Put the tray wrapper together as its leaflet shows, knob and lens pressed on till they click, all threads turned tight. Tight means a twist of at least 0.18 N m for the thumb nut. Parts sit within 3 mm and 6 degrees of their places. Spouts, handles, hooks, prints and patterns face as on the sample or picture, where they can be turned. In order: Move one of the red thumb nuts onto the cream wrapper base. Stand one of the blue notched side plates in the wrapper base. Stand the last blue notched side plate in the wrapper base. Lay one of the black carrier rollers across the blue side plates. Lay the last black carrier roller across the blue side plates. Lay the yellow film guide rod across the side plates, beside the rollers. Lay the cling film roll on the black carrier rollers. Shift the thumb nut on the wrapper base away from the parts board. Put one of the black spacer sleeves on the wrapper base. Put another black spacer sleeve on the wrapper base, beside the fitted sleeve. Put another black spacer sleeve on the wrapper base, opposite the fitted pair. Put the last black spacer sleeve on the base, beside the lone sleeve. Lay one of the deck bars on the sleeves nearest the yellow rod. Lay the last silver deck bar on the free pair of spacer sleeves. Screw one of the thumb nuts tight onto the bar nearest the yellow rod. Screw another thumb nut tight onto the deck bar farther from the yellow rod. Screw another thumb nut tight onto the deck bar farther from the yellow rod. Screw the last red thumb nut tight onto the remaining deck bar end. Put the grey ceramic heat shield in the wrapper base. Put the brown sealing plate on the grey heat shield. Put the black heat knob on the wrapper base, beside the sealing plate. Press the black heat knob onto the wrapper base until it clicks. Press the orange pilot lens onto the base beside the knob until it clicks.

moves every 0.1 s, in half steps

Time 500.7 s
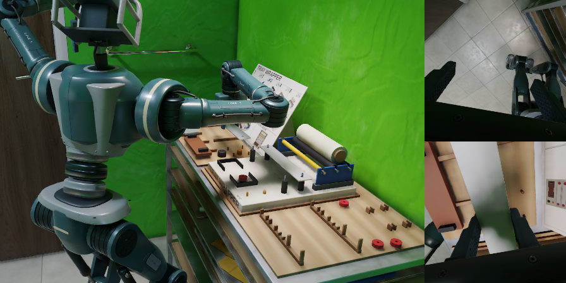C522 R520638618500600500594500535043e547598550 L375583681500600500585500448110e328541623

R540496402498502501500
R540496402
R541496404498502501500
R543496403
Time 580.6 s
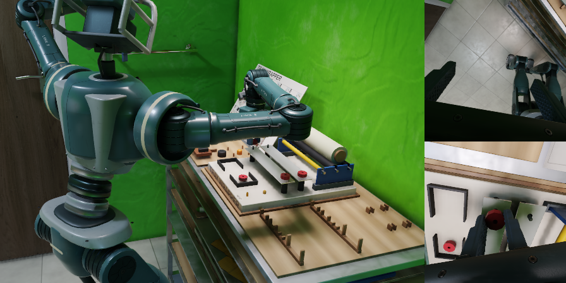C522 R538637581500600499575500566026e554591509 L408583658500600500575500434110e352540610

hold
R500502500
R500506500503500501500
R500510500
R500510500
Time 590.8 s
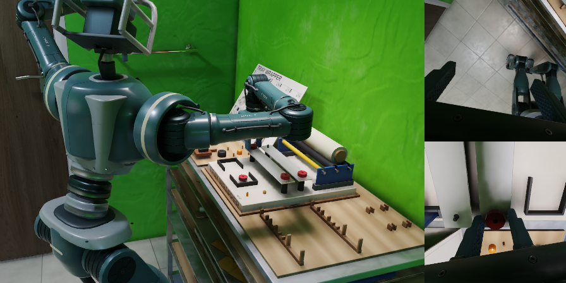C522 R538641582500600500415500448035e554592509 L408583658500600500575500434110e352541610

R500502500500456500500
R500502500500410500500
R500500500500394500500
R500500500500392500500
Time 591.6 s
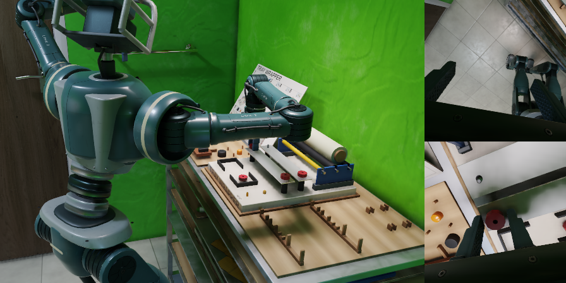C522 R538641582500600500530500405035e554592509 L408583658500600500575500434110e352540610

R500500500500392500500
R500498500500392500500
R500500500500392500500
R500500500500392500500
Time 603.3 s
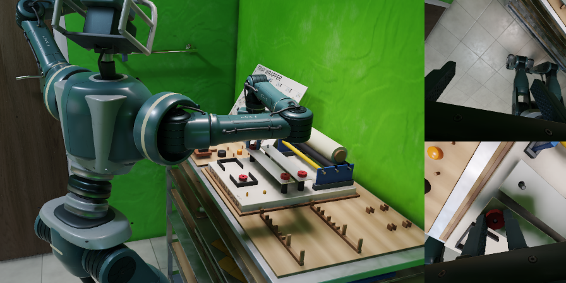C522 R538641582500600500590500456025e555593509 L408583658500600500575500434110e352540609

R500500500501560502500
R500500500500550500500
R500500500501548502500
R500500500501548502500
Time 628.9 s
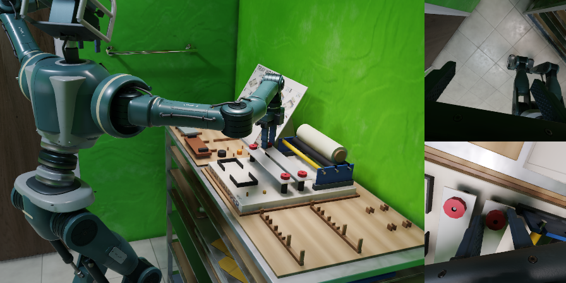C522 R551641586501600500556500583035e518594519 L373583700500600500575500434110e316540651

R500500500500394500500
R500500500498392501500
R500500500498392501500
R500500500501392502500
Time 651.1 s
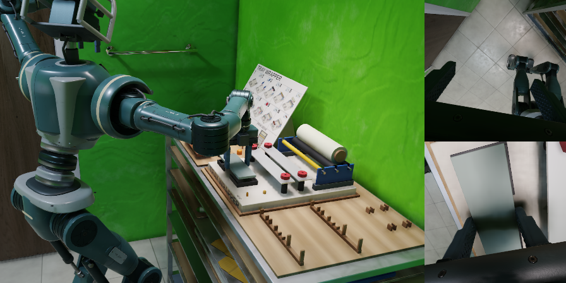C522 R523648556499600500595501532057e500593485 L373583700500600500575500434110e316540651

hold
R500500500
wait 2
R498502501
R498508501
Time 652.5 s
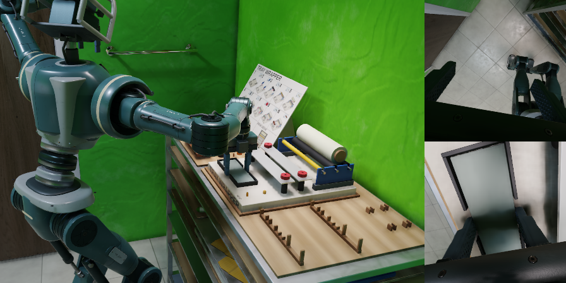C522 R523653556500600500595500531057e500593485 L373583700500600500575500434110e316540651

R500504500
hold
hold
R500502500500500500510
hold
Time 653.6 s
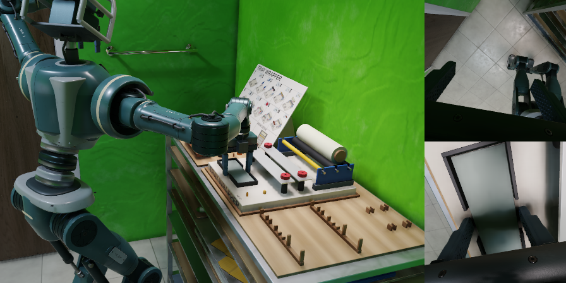C522 R523653556500600500595500531067e500593485 L373583700500600500575500434110e316540651

R490458520
R477450541
R467462566
R457480582500500500503e550506569
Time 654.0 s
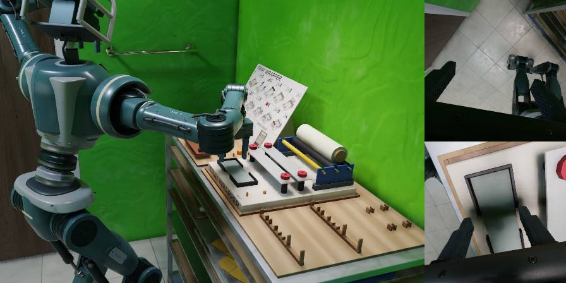C522 R518644565500600500595500531067e505594491 L373583700500600500575500434110e316540651

R454492590e549502581 Le498498501
R454496590e546502589
R452500591e541502593
R452500591e533504599
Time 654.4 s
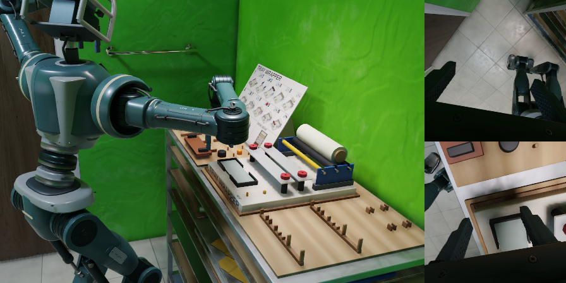C522 R508642585500600500595500531070e515595511 L373583700500600500575500434110e316540651

R453500588
R451502589
R452502591
R455500587
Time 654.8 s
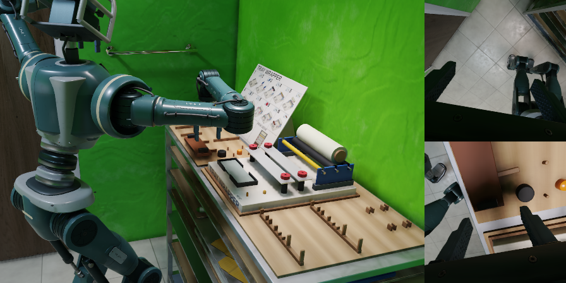C522 R498643605500600500595500531070e519596534 L373583700500600500575500434110e316540651

R460500576
R465500563
R477500541
R486500526
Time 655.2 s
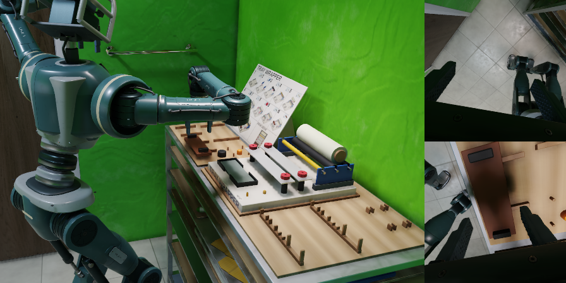C522 R491643618500600500595500531070e518597550 L373583700500600500575500434110e316540651

R494500511
hold
R500500500
hold
R500502500
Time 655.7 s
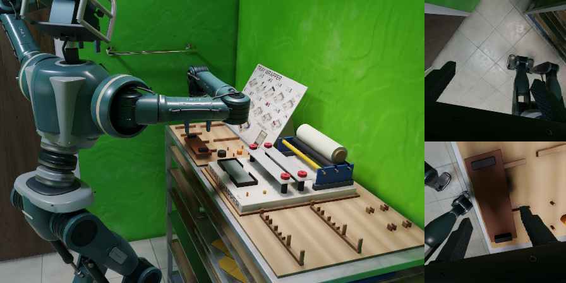C522 R490643620500600500595500531070e518597551 L373583700500600500575500434110e316540651

R500510500500498500500
R500522500
R500538500e499510498
R500548500e499516498
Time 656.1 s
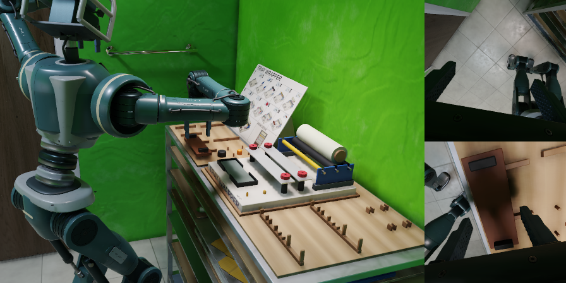C522 R490649620500600500595500532070e518598551 L373583700500600500575500434110e316539651

R500548500e499518498
R500542500
R503528501
R502522499
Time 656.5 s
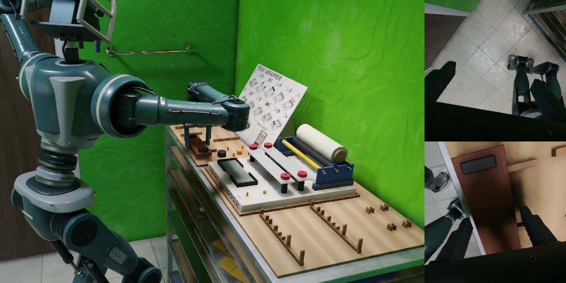C522 R490656620500600500595500532070e518602551 L373583700500600500575500434110e316540651

R500510500
hold
hold
R500500500500500500476
hold
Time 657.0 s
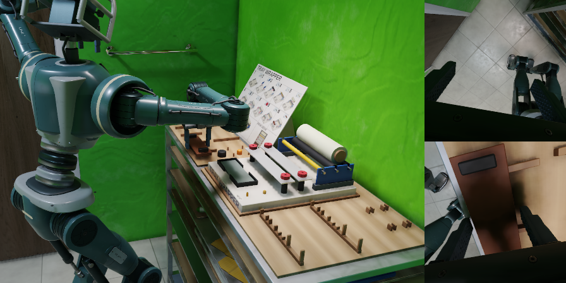C522 R490658620500600500595500532068e518602550 L373583700500600500575500434110e316540651

hold
hold
hold
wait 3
R501486497
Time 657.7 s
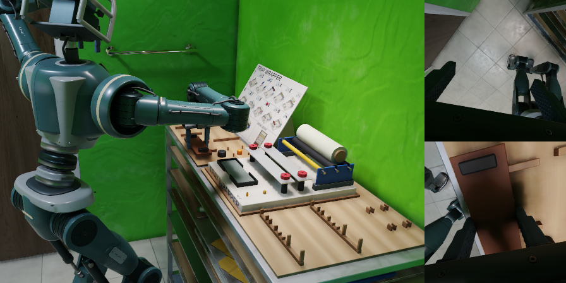C522 R490658620500600500595500532058e518602550 L373583700500600500575500434110e316540651

R504472494
R513456476
R524446451
R536454430
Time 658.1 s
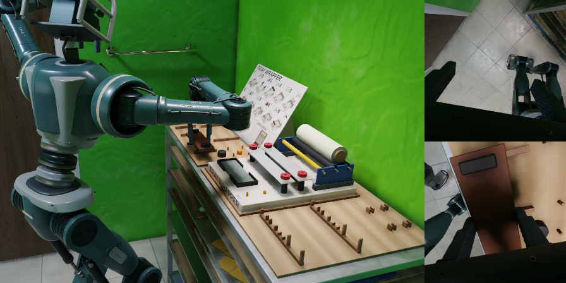C522 R492650614500600500595500532058e519599544 L373583700500600500575500434110e316540651

R543470418
R547484412
R549490411
R548496409
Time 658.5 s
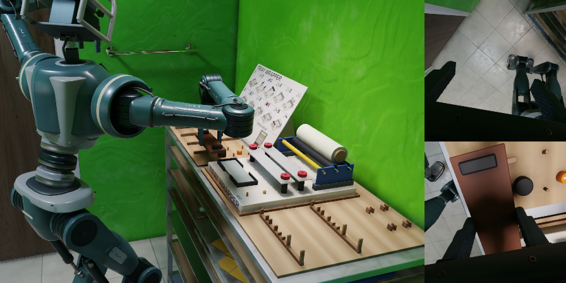C522 R503645596500600500595500532058e518597522 L373583700500600500575500434110e316540651

R546496410
R546494410
R547494412
R547498412
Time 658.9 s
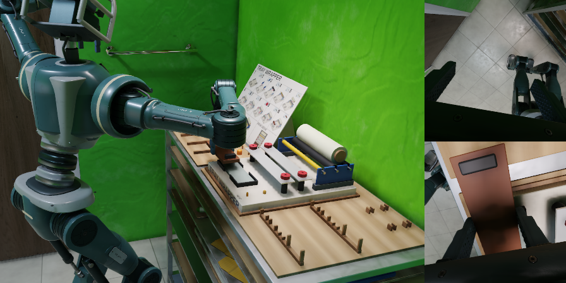C522 R511645578500600500595500532058e511595501 L373583700500600500575500434110e316540651

R544500415
R540504424
R533506438
R522510461
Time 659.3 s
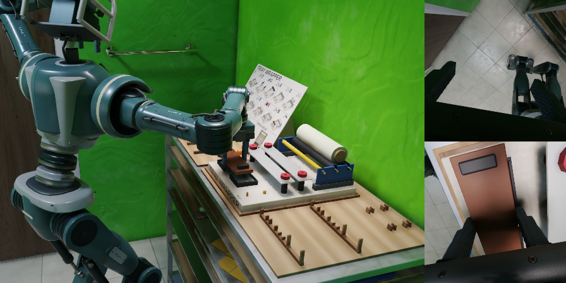C522 R521646559500600500595500532058e502593487 L373583700500600500575500434110e316540651

R510512480
R503508492
hold
hold
hold
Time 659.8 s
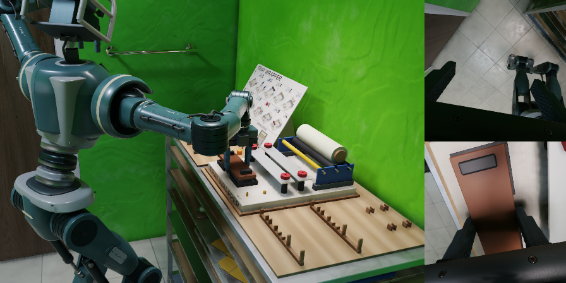C522 R523648557500600500595500532058e500593485 L373583700500600500575500434110e316540651

R501500502
R501504502
R500506500
R499506498
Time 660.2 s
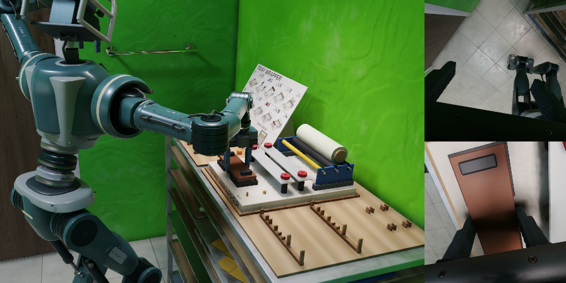C522 R523649557500600500595500532058e500593485 L373583700500600500575500434110e316540651

R499508498501502502500
R500508500
R500506500500500500500
R500504500
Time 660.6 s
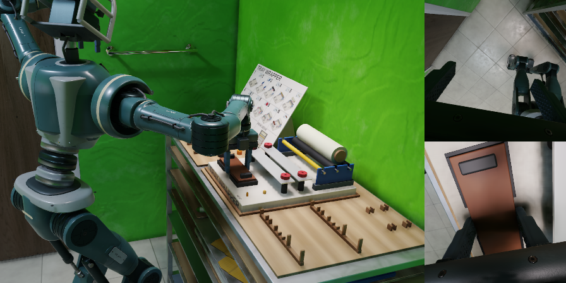C522 R523651556500600500595500532058e500593485 L373583700500600500575500434110e316540651

hold
hold
R498500501500500500510
hold
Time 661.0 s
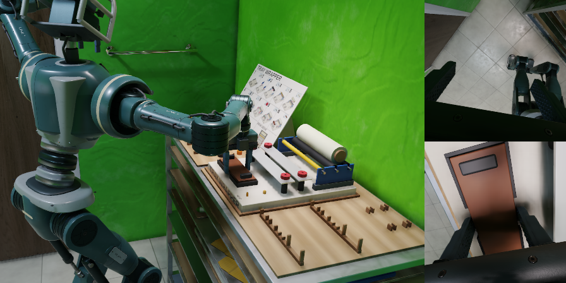C522 R523651557500600500595500532067e500593485 L373583700500600500575500434110e316540651

hold
hold
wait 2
R500488500
R501472502
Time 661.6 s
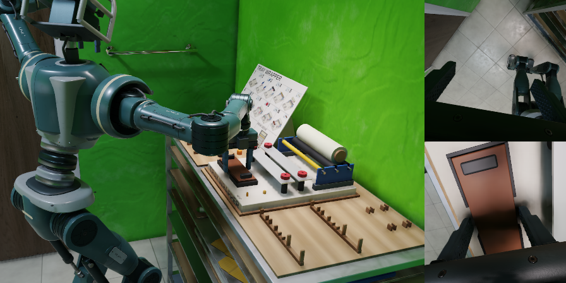C522 R523649557500600500595500531068e500593485 L373583700500600500575500434110e316540651

R498450514
R496434529
R490442553
R483462576500500500477
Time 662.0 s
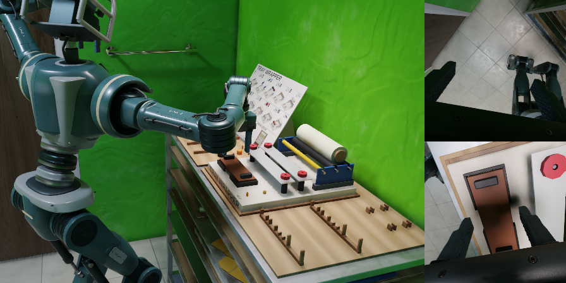C522 R521637565500600500595500532068e505593491 L373583700500600500575500434110e316540651

R480488591e550502583 Le502500499
R480508595
R481518597
R480526595
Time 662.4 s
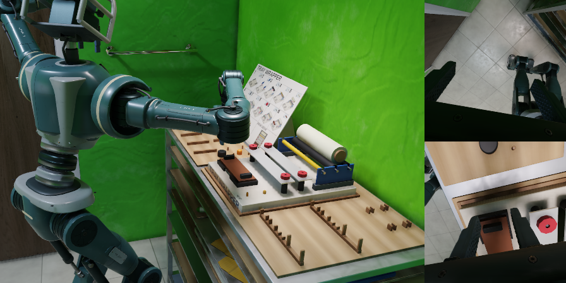C522 R517639586500600500595500531045e515594509 L373583700500600500575500434110e316540651

R481528593
R482530590
R484530576
R486528560500500500500
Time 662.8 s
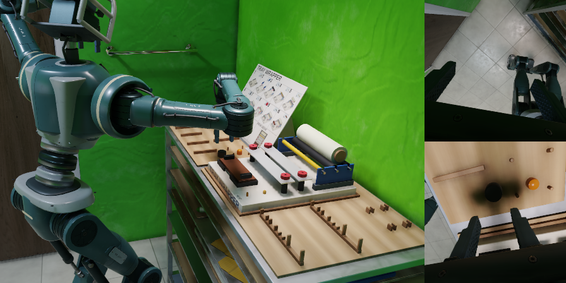C522 R514645602500600500595500531045e519597528 L373583700500600500575500434110e316540651

R491524537
R496518520
R501510506
hold
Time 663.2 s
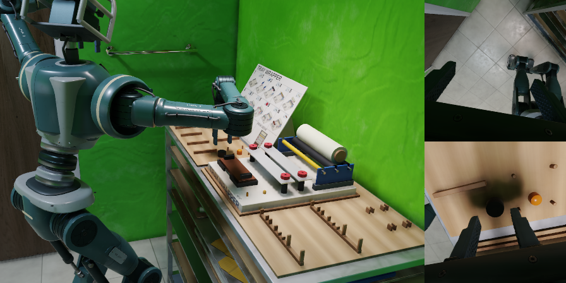C522 R513649608500600500595500531045e519599534 L373583700500600500575500434110e316540651

hold
hold
R500512500
R498526501
R497540499e499510498
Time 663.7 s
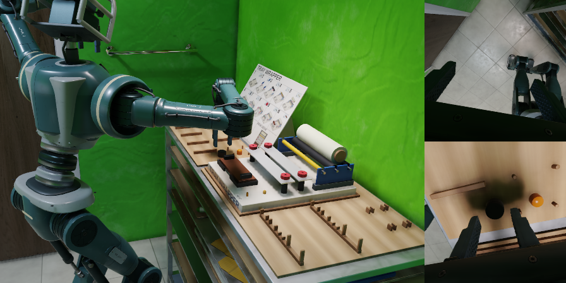C522 R513651608500600500595500531045e519600534 L373583700500600500575500434110e316540651

R499546498e499510498
R502538499e499510498
R500528500
R500514500
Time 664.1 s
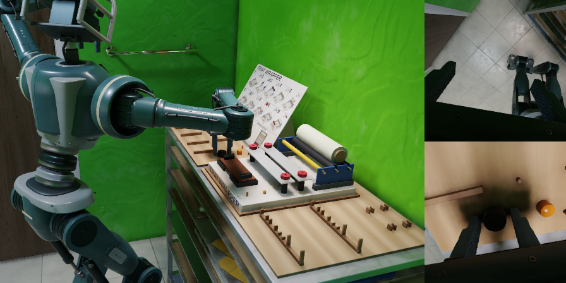C522 R512660608500600500595500531045e519602533 L373583700500600500575500434110e316540651

hold
hold
R500498500500500500476
hold
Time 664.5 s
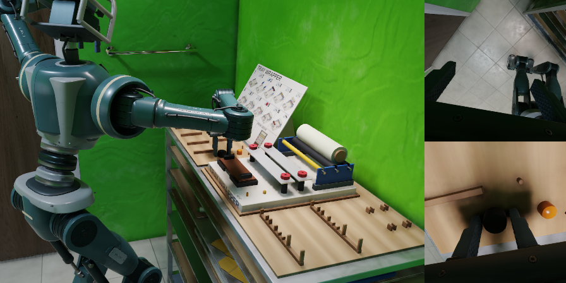C522 R512660608500600500595500531041e519603533 L373583700500600500575500434110e316540651

hold
hold
hold
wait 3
R500486500
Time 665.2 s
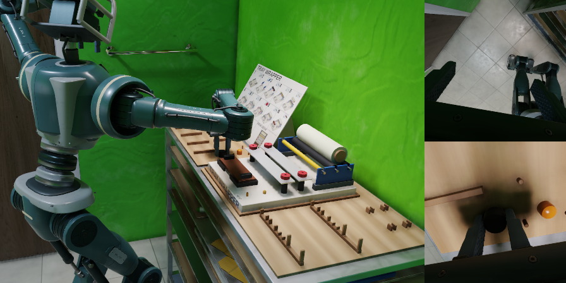C522 R512660608500600500595500531030e519602533 L373583700500600500575500434110e316540651

R501468497
R502444486
R505426469
R511426444500498500500
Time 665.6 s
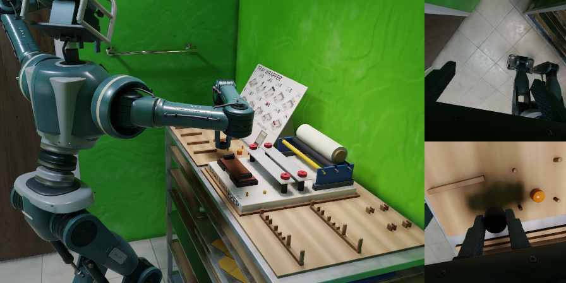C522 R513649605500600500595500531030e519599530 L373583700500600500575500434110e317540651

R514438421
R516460406
R519478399500498500500
R520492396
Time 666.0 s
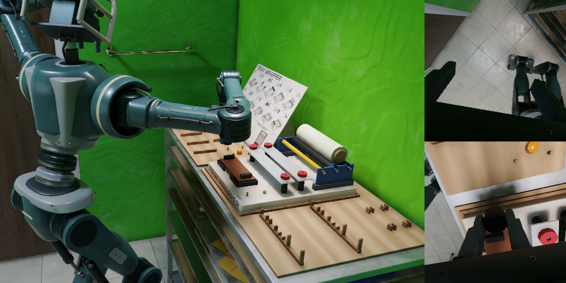C522 R516640588500600500595500532030e515595511 L373583700500600500575500434110e316540651

R519496394498498501500
R520496396498498501500
R520494396
R520496396498498501500
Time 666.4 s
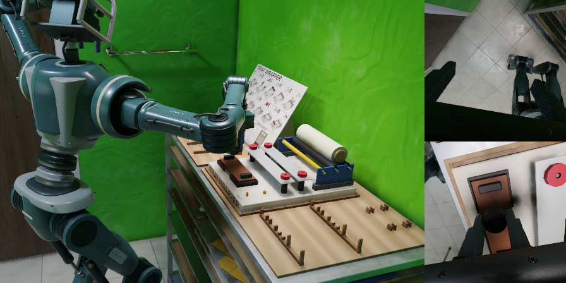C522 R521638562500600500594500534030e504594489 L373583700500600500575500434110e316540651

R520496396
R520496396500498500500
R520498396e429500438
R520506396499498498500
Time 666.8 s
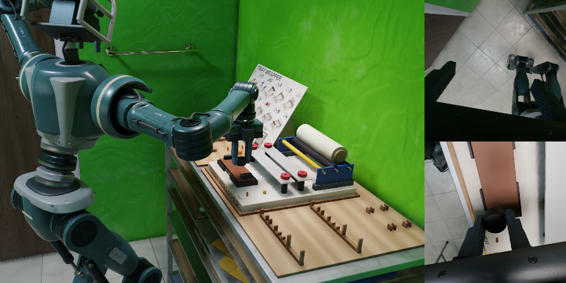C522 R525637539500600501594500535030e488592474 L373583700500600500575500434110e316540651

R518516401
R514532421498498501500
R511544444
R508540470
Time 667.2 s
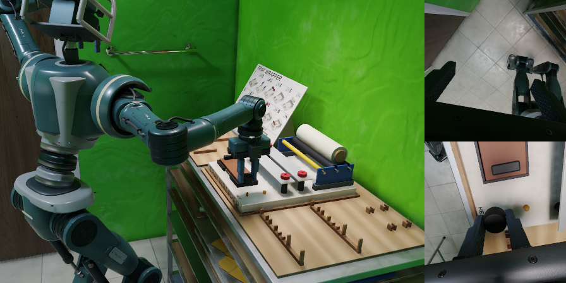C522 R528644522500600500593500537030e476592467 L373583700500600500575500434110e316540651

R503528488
R501514497
hold
hold
hold
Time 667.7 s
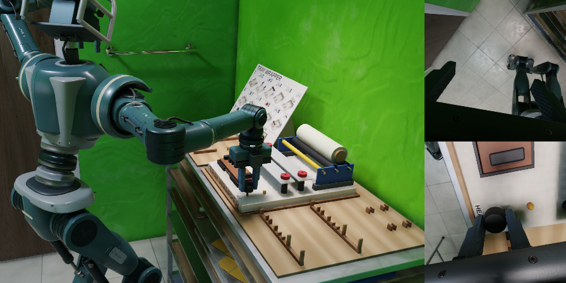C522 R528648520500600500593500537030e476591467 L373583700500600500575500434110e316540651

hold
hold
R499498503
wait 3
R502504499
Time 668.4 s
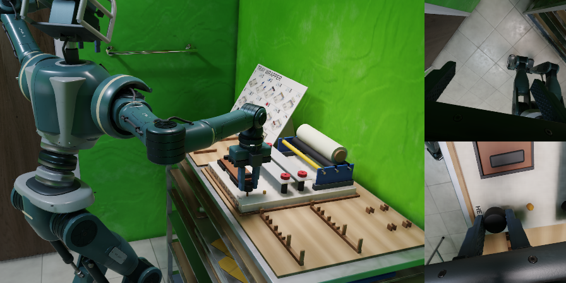C522 R528647520500600500593500537030e476591467 L373583700500600500575500434110e316540651

R502506499
R500508500e499510498
R500510500e500506500
R500510500
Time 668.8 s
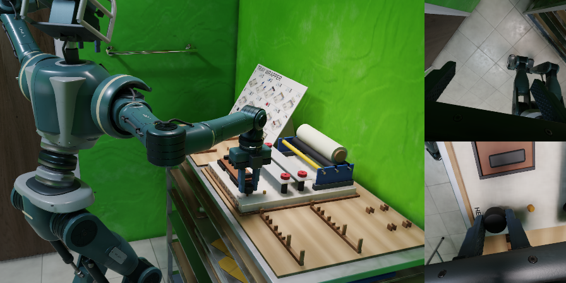C522 R528649520500600500593500537030e476592467 L373583700500600500575500434110e316540651

R500510500
R500510500
R500514500
R502514499
